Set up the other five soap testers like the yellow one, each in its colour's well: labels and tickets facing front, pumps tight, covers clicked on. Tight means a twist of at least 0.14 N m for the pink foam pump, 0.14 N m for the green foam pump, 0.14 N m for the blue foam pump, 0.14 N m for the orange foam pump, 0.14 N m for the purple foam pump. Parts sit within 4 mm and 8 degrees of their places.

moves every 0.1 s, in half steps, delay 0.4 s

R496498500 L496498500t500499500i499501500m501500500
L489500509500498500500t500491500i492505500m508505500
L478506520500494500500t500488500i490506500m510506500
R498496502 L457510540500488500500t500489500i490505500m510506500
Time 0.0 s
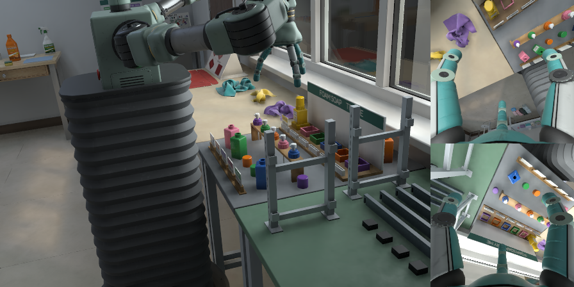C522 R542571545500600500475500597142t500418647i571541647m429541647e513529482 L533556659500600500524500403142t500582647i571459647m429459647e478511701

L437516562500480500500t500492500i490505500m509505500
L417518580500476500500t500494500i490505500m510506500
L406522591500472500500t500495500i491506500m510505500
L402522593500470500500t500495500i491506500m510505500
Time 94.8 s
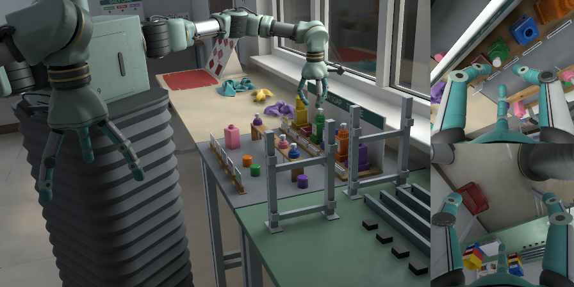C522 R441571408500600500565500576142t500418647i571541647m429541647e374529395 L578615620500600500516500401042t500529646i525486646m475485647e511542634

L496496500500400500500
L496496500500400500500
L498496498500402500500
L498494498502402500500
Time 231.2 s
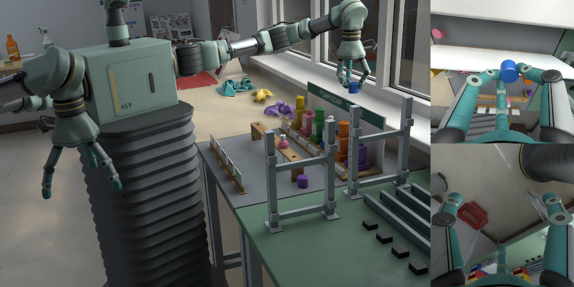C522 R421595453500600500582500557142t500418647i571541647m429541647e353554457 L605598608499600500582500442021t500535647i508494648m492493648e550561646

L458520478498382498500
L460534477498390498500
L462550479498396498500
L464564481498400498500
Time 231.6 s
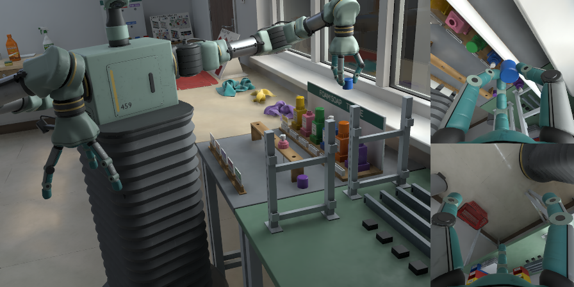C522 R421595453500600500582500557142t500418647i571541647m429541647e353554457 L598594603501600500599499513021t500535647i508494648m492493648e549561648

L468572483496410498500
L473570486496428500500
L479556490496448500500
L488534495
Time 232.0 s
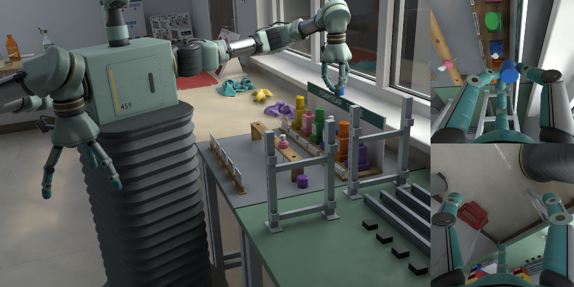C522 R421595453500600500582500557142t500418647i571541647m429541647e353554457 L591601599503600500564498577021t500535647i508494648m492493648e547562652

L494514499
L498502500
hold
L498498502
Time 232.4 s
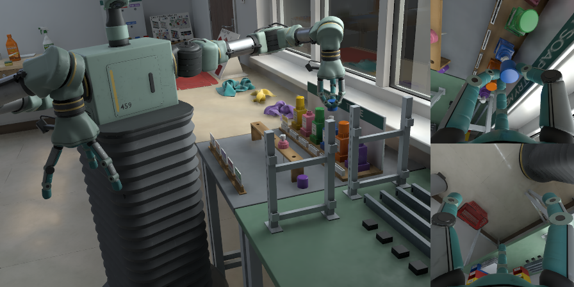C522 R421595453500600500582500557142t500418647i571541647m429541647e353554457 L587612597503600500530499595021t500535647i508494648m492493648e546562654

hold
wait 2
L496506502
L496516502500498498500
L498528502
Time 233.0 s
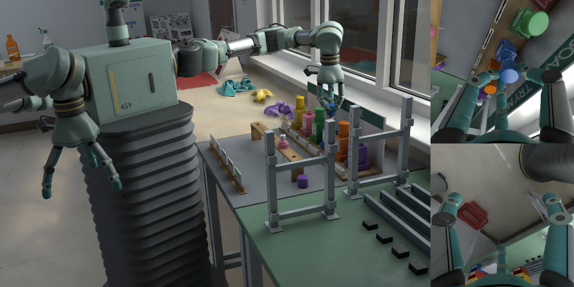C522 R421595453500600500582500557142t500418647i571541647m429541647e353554457 L587614596503600499526500597021t500535647i508494648m492493648e545562655

L498530502
L498528500
L498524500
L496518500
L496512500
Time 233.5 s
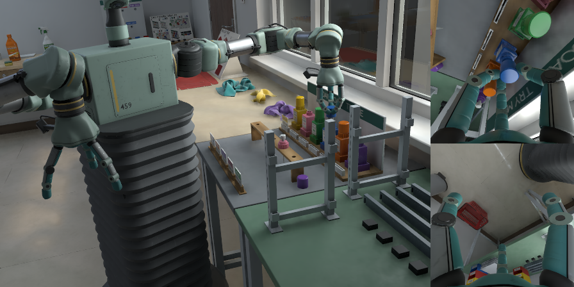C522 R421595453500600500582500557142t500418647i571541647m429541647e353554457 L587617597503600500525500597021t500535647i508494648m492493648e545562655

hold
hold
hold
Lt500507500i509495500m491495500
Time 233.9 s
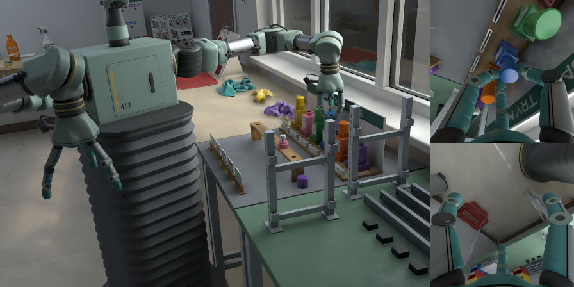C522 R421595453500600500582500557142t500418647i571541647m429541647e353554457 L587622597503600500525500597021t500535647i508494648m492493648e545563655

Lt500512500i508495500m492495500
Lt500516498i508495499m492495499
Lt500508499i508495499m492496499
Lt500496500i509496499m490496499
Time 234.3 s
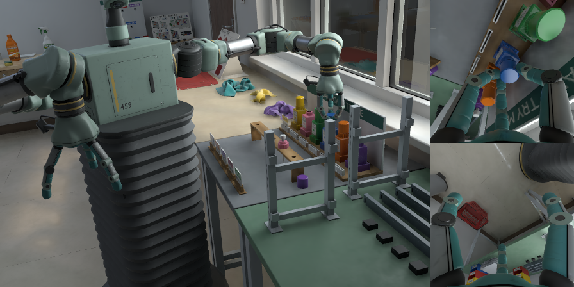C522 R421595453500600500582500557142t500418647i571541647m429541647e353554457 L587623597503600499525500597021t500536647i508494648m492493648e545563656

Lt500491501i511495500m489495500
Lt500492501i512494501m488494501
Lt500496500i512494500m488494500
hold
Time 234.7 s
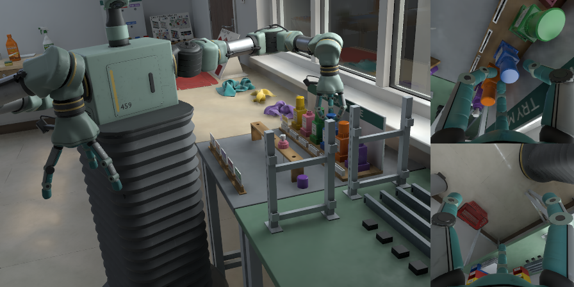C522 R421595453500600500582500557142t500418647i571541647m429541647e353554457 L587623597503600499525500597045t500549646i517488646m483488646e545563656

Lm495498500
hold
hold
L501496508500500502500
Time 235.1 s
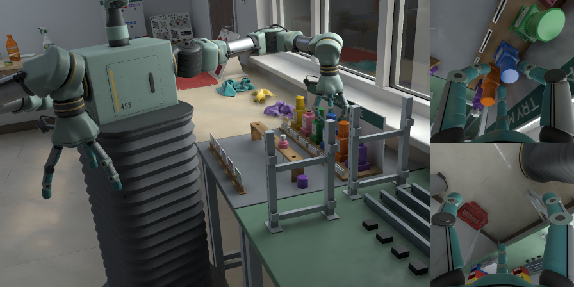C522 R421595453500600500582500557142t500418647i571541647m429541647e353554457 L587623597503600499525500597056t500540647i529482647m471482647e545563656

L503496516500500504500
L504496522501500506500
L504498520
hold
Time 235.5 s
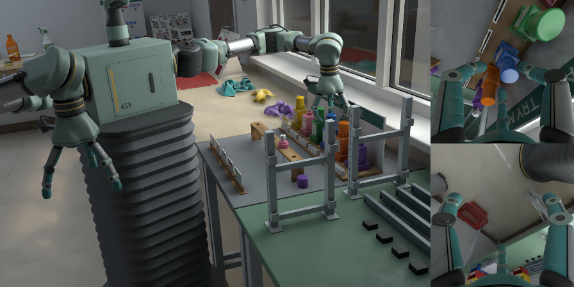C522 R421595453500600500582500557142t500418647i571541647m429541647e353554457 L587623597503600499525500597063t500540647i534480646m466480647e545563656

hold
L498496502502500500500
hold
hold
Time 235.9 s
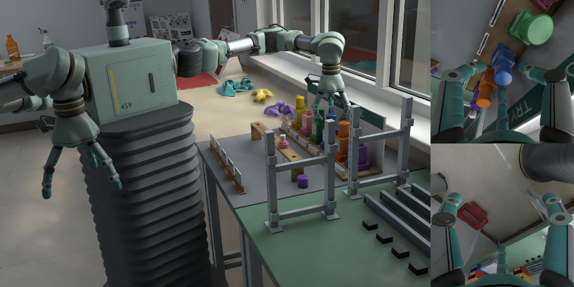C522 R421595453500600500582500557142t500418647i571541647m429541647e353554457 L588623600500600500525500597063t500540647i534480646m466480647e544562656

hold
L496498500t500496500i497502500m504502500
Lt500495500i496502500m505503500
Lt500495500i496502500
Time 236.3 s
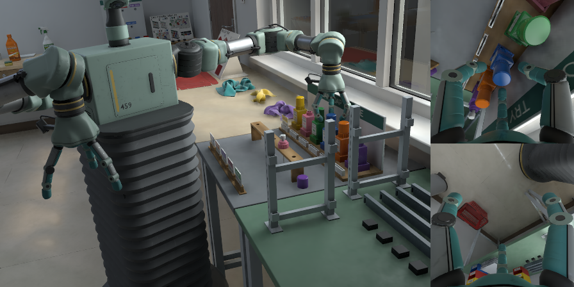C522 R421595453500600500582500557142t500418647i571541647m429541647e353554457 L588623600500600500525499597063t500540647i534480646m466480647e545562656

Lt500495500i496502500m505503500
Lt500495500i496503500m505503500
Lt500495500i496503500m505503500
Lt500495500i496502500m505503500
Lt500495500i496502500m505503500
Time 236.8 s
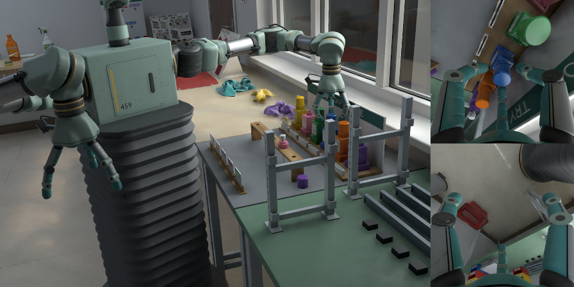C522 R421595453500600500582500557142t500418647i571541647m429541647e353554457 L588623600500600500525499597053t500535647i530482646m470483647e545562656

Lt500495500i496502500m505503500
Lt500495500i496502500m505503500
Lt500495500i496502500m505503500
Lt500495500i496502500m501500500
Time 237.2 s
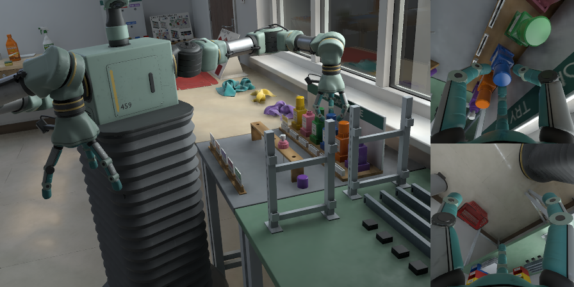C522 R421595453500600500582500557142t500418647i571541647m429541647e353554457 L588623600500600500525499597041t500528647i526485646m476486647e545562656

Lt500499500i496503500
Lt500494498i493505497m510506496
Lt500483492i480512489m524514487
Lt500478488i474515483m529517481
